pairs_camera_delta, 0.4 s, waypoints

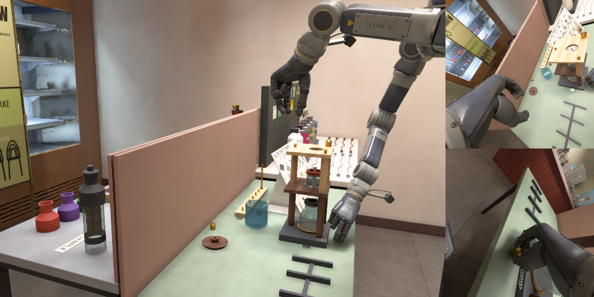R 400 300 1190, -26 90 35, -51 17 -84, 14, tips 15 33 124, 24 62 125, 6 62 126, -10 40 65, -21 39 58. L 175 -98 881, -1 98 21, 49 19 -85, 34, tips 15 -22 124, 24 -71 125, 6 -72 125, -10 -40 66, -21 -39 59. Base. Camera 559, 1 -98 -21

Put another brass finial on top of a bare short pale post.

R: position x=+27 y=-53 z=+7 rotation rx=+0.3 ry=+0.9 rz=+0.5 grip=-14 thumb thumb_x=+0 thumb_y=+8 thumb_z=-2 index index_x=-1 index_y=-5 index_z=-2 middle middle_x=+0 middle_y=-5 middle_z=-2 ring ring_x=+0 ring_y=+0 ring_z=-5 little little_x=+1 little_y=+0 little_z=-4 | L: position x=+0 y=+0 z=+0 grip=+1 thumb thumb_x=+0 thumb_y=+0 thumb_z=+0 index index_x=+0 index_y=+0 index_z=+0 middle middle_x=+0 middle_y=+0 middle_z=+0 ring ring_x=+0 ring_y=+0 ring_z=+0 little little_x=-1 little_y=+0 little_z=+0 | base forward=+0 left=+0 turn_left=+0.0
